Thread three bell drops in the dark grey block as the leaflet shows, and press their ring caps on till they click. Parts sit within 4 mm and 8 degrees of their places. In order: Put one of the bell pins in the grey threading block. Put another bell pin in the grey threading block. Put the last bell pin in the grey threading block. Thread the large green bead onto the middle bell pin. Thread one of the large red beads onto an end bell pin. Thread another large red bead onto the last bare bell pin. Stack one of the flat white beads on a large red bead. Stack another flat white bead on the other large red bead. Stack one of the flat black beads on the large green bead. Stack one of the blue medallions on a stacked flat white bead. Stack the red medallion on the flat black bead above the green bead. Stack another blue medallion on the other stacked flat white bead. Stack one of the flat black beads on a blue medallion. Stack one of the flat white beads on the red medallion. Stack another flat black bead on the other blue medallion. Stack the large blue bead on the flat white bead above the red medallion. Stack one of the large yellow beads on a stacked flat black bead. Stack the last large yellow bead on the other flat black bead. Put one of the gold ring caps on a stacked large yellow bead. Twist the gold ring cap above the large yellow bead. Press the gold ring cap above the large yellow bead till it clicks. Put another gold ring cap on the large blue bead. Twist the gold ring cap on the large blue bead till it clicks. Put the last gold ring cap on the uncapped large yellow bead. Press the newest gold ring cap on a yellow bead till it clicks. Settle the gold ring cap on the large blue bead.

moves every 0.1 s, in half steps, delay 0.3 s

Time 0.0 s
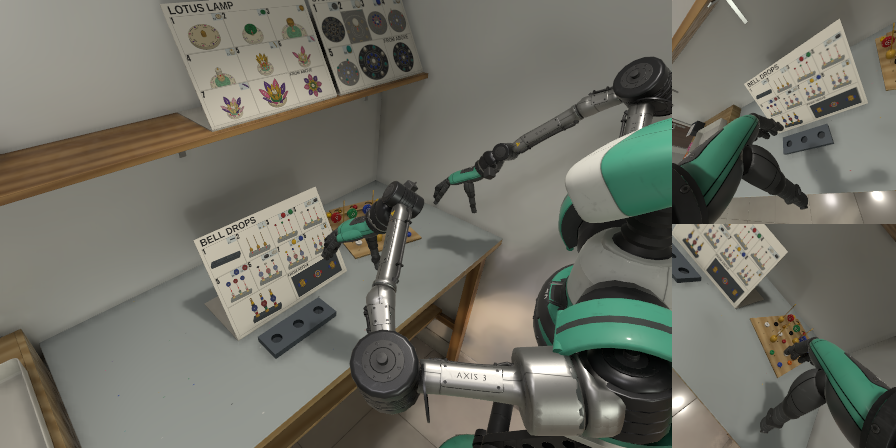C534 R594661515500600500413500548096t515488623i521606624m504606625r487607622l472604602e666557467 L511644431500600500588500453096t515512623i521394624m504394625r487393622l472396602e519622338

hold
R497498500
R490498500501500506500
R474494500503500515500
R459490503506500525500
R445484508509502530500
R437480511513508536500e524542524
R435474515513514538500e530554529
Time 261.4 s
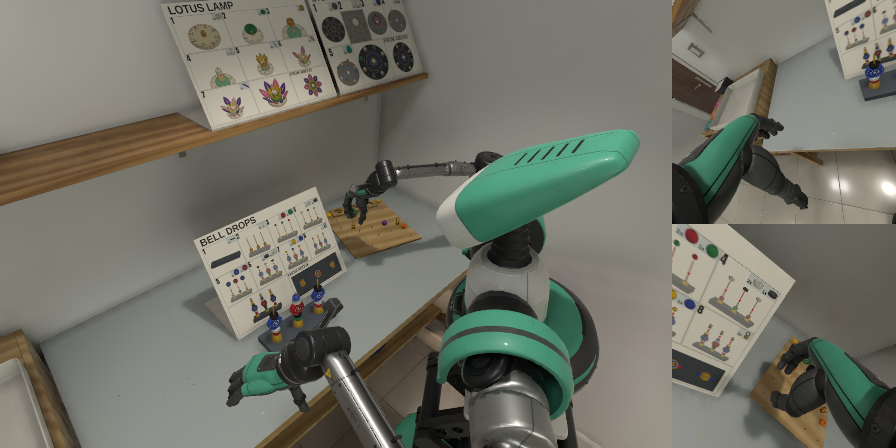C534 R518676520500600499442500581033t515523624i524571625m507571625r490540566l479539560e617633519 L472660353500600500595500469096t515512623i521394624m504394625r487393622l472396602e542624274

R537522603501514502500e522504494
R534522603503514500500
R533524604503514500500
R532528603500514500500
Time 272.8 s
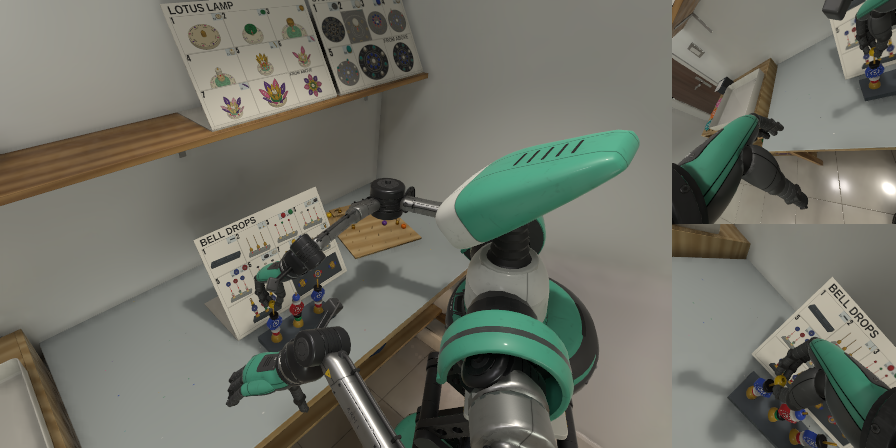C534 R461681429500600500415500552012t514532624i523559625m506561626r490542556l478542551e536637484 L472660353500600500595500469096t515512623i521394624m504394625r487393622l472396602e541625274

R500512500
R502522499
R502524499
R500518500
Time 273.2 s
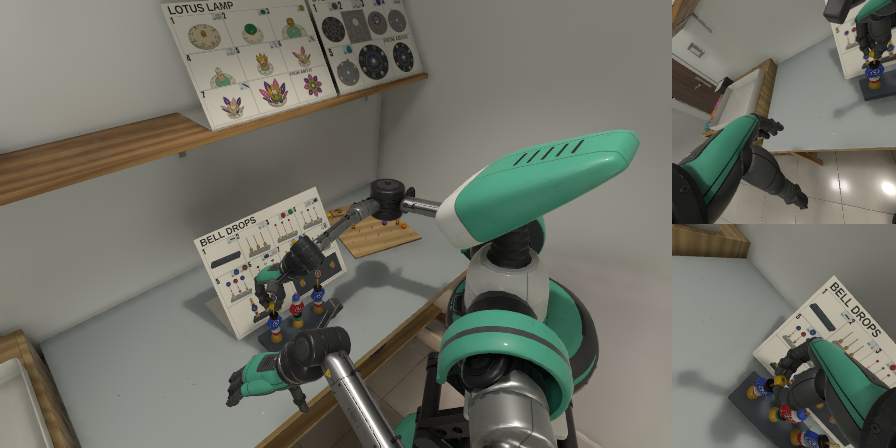C534 R461682429500600500415500552012t514532624i523559625m506561626r490542556l478542551e536637484 L472660353500600500595500469096t515512623i521394624m504394625r487393622l472396602e541625274

R500510500
Re500494500
hold
hold
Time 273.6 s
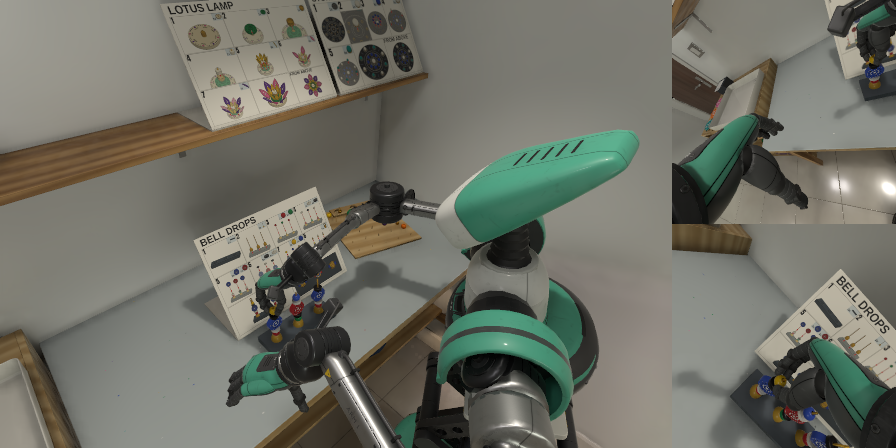C534 R461687429500600500415500552012t514532624i523559625m506561626r490542556l478542551e536639484 L472660353500600500595500469096t515512623i521394624m504394625r487393622l472396602e541625274

Rt499507498i500498499m500493497
Rt500502499i500499500m500498499
Rt500499500i500501500m500501500
Rt500499500i500502500m500502500
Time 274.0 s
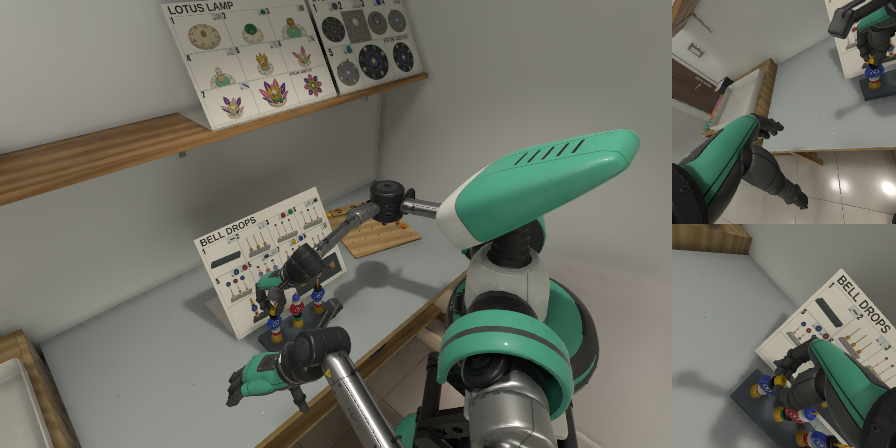C534 R462687429500600500415500552012t514532624i523559625m506561626r490542556l478542551e536639484 L472660353500600500595500469096t515512623i521394624m504394625r487393622l472396602e541624274

Rt500499500i500503500m500502500
Rt500498500i500503500m500502500
Rt500495500i500506500m500506500r500499501l500499501
Rt500492500i500509500m500508500r500499504l500500503
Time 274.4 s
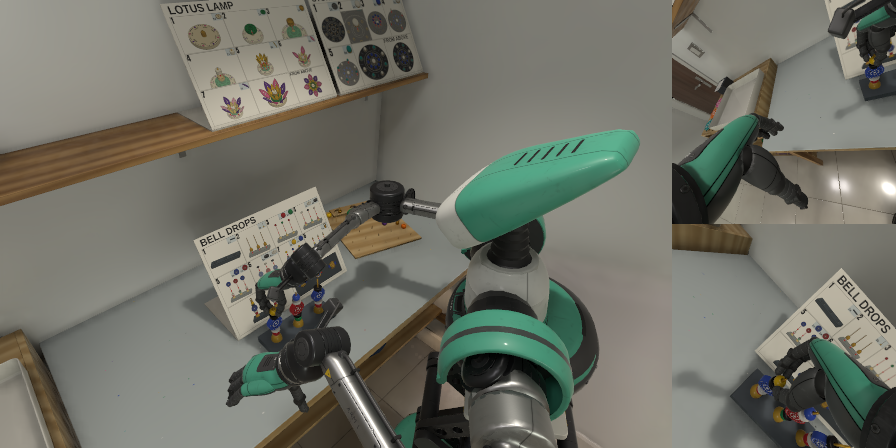C534 R461687429500600500415500552016t514531624i524560625m506562626r490542556l478542551e536639484 L472660353500600500595500469096t515512623i521394624m504394625r487393622l472396602e541624274

Rl501498505
Rt501496500r500499507l500499503
Rt501499500l501498505
Rr500499505
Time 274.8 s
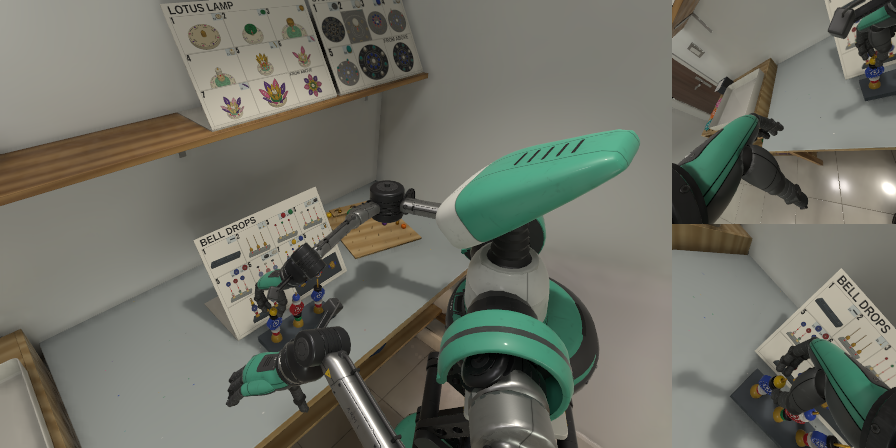C534 R461687429500600500415500552029t514525624i524568625m506569626r490541559l478541553e536639484 L472660353500600500595500469096t515512623i521394624m504394625r487393622l472396602e541624274

R500496500r500500502
R500480500r500500501l500500502
R501462502l500500501
R512452511
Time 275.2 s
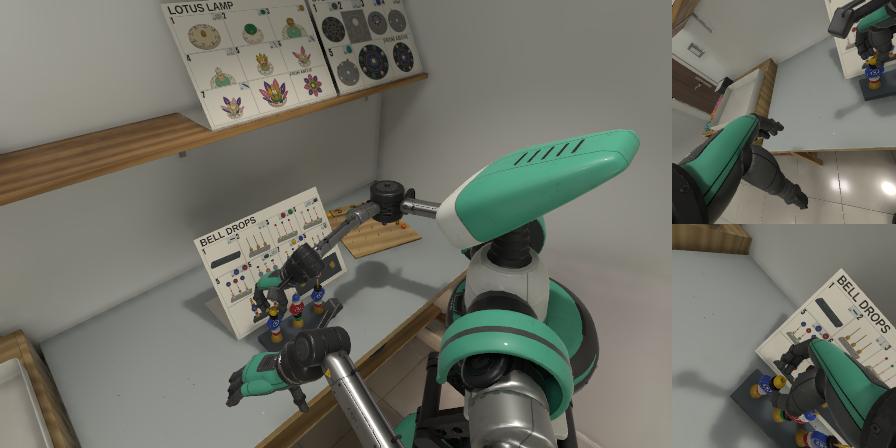C534 R461687429500600500415500552033t515522624i524571625m506571626r490540565l479539558e536639484 L472660353500600500595500469096t515512623i521394624m504394625r487393622l472396602e541624274

R527456524500502500500
R548466546500504500500
R567478567500506500500e549490568
R577488579499508498500e563492575
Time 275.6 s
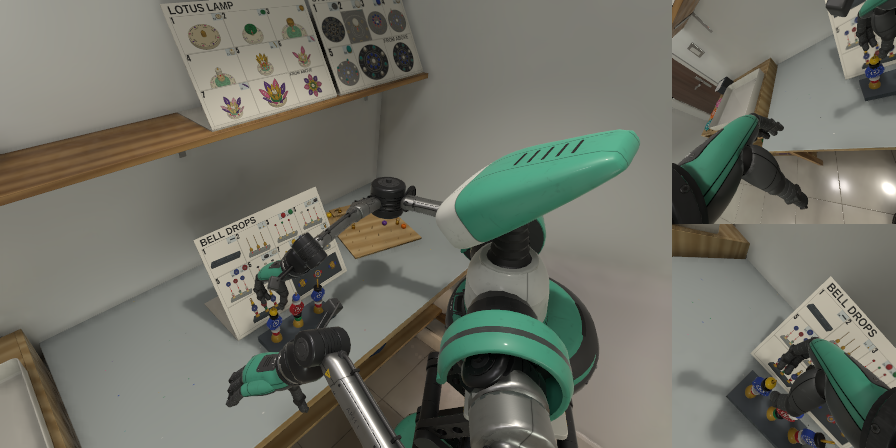C534 R463679430500600500415500552033t515522624i524571625m506571626r490540566l479539560e536636485 L472660353500600500595500469096t515512623i521394624m504394625r487393622l472396602e541624274

R581494580500508497500
R581494580502508499500
R583498579500508497500
R581498580500508497500
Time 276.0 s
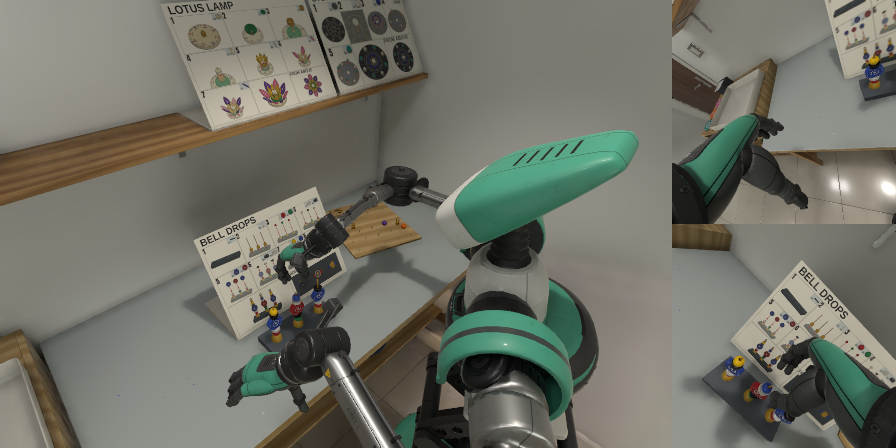C534 R476675444499600499417500556033t515522624i524571625m506571626r490540566l479539560e546634498 L472660353500600500595500469096t515512623i521394624m504394625r487393622l472396602e541625274

R581498583500508497500e600494553
R578498586502508499500e612490548
R572500588502508499500
R566502594500508497500
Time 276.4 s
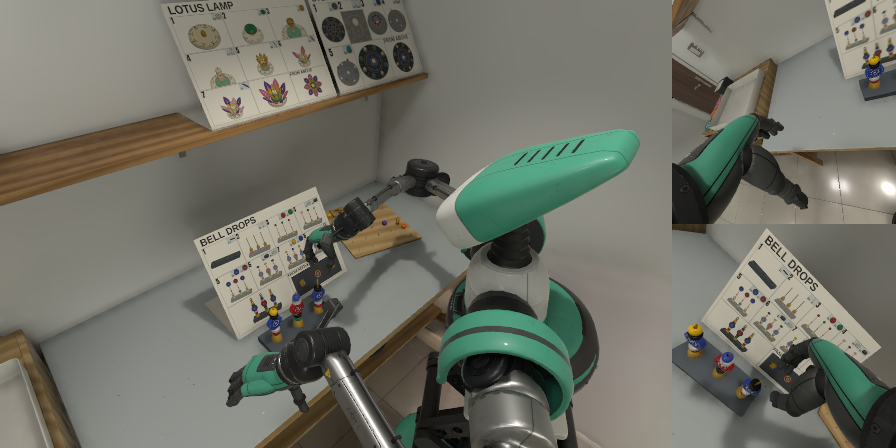C534 R493674461500600500421500561033t515522624i524571625m506571626r490540566l479539560e563635512 L472660353500600500595500469096t515512623i521394624m504394625r487393622l472396602e542624274

R559506597499508498500
R550508602500508500500
R541512605502508499500
R530514607502510499500
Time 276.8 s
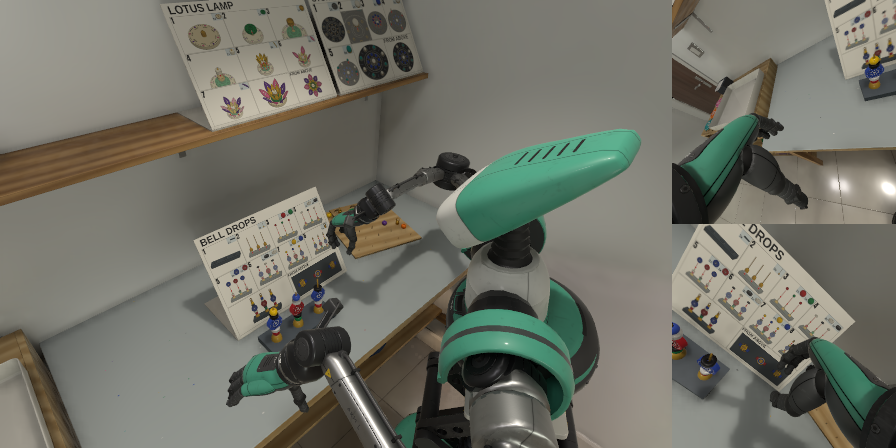C534 R508674480500600500424500565033t515522624i524571625m506571626r490540566l479539560e587634520 L472660353500600500595500469096t515512623i521394624m504394625r487393622l472396602e542624274

R521516609500510500500
R510520611500508500500
R500522612502508499500
R490524610502508499500
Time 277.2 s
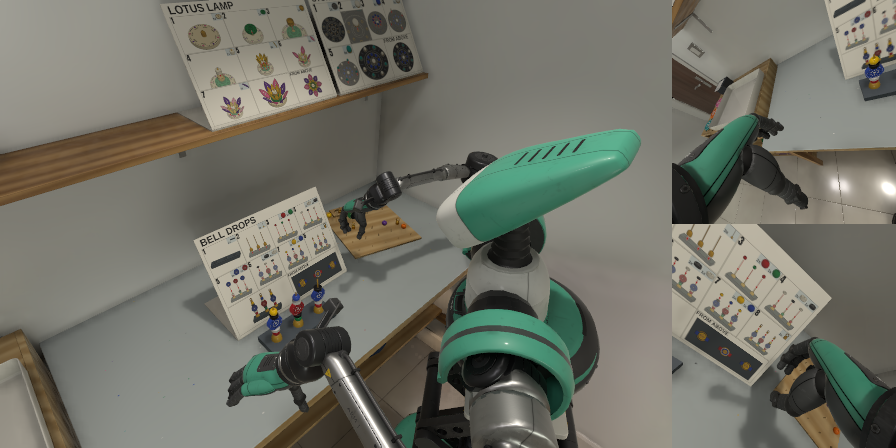C534 R515677502500600500429500570033t515522624i524571625m506571626r490540566l479539560e610634521 L472660353500600500595500469096t515512623i521394624m504394625r487393622l472396602e542624274

R483526608501508502500
R475528605501508502500
R468530603501508502500
R462530602501508502500
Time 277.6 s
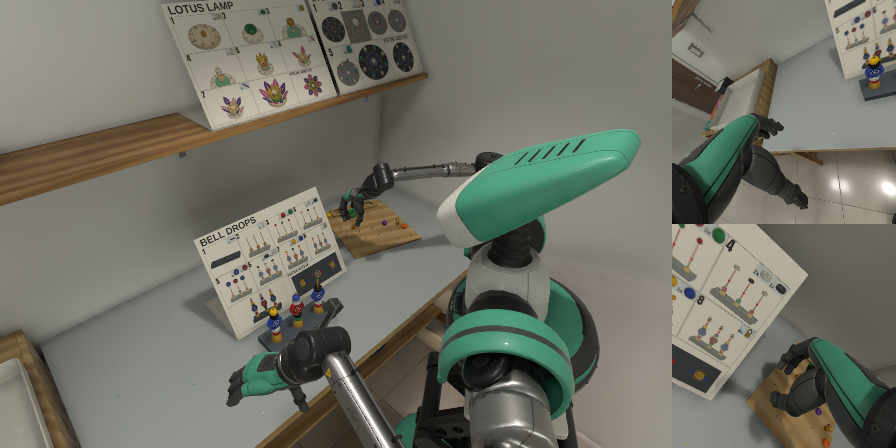C534 R514682525501600499433501574033t515522624i524571625m506571626r490540566l479539560e616634519 L472660353500600500595500469096t515512623i521394624m504394625r487393622l472396602e542624274

R462530602501508502500
R461530601501508502500
R461532601501508502500e435508504
R461532601503508500500
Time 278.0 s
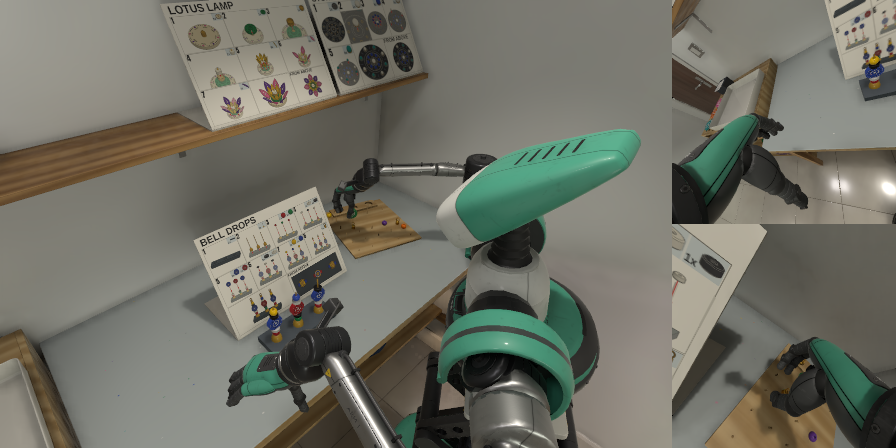C534 R508688547500600499437501577033t515522624i524571625m506571626r490540566l479539560e610635521 L472660353500600500595500469096t515512623i521394624m504394625r487393622l472396602e542624274

R462532600503508500500
R465540587501506502500
R470544572501506502500
R479540545
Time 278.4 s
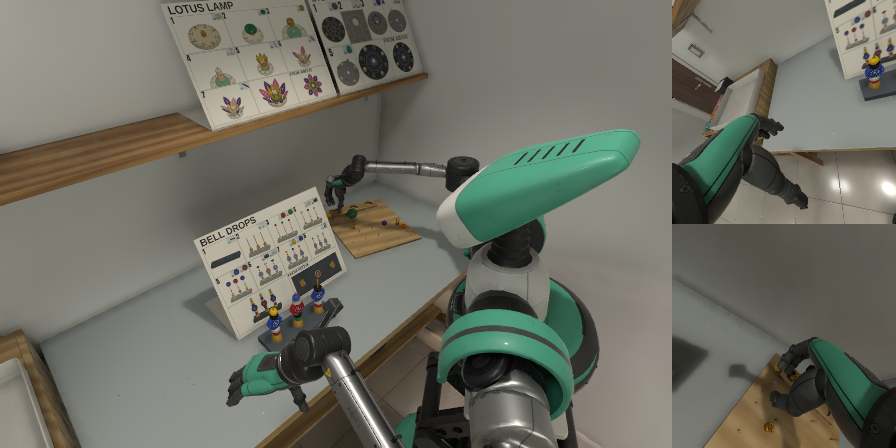C534 R500695569501600499441501581033t515522624i524571625m506571626r490540566l479539560e597638521 L472660353500600500595500469096t515512623i521394624m504394625r487393622l472396602e542624274

R489534521
R494518505
hold
R499500498
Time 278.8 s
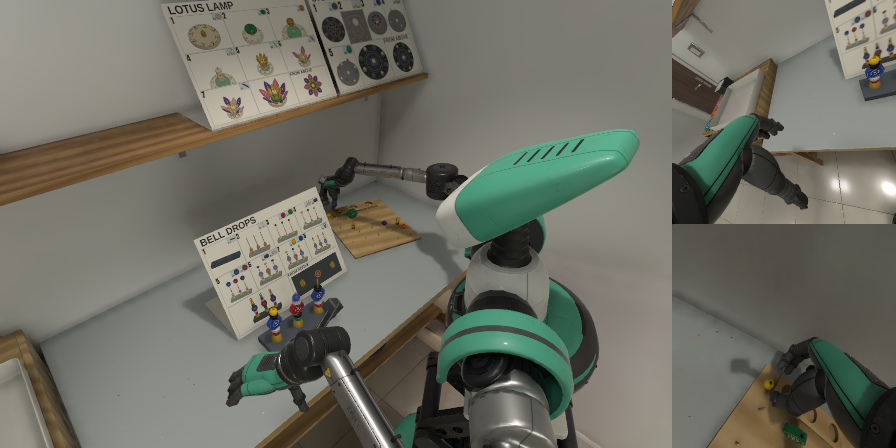C534 R495704582501600499444501583033t515522624i524571625m506571626r490540566l479539560e582642519 L472660353500600500595500469096t515512623i521394624m504394625r487393622l472396602e542624274

hold
hold
R499502498t500502500m500498499
R500506500t500507499i500498500m500496499r500500499l500500499
